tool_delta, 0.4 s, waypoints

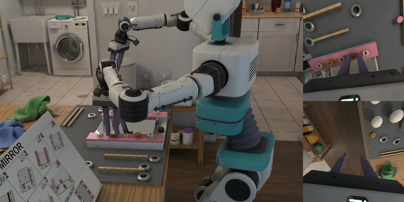R -211 477 1758, -28 95 16, -49 0 -87, 56. L -166 584 1222, 0 100 0, -97 0 25, 25. Base. Camera 651, -1 35 94, 100 2 0

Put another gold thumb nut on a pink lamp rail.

R500501500500500499500 L500501501500500599493 B500500500
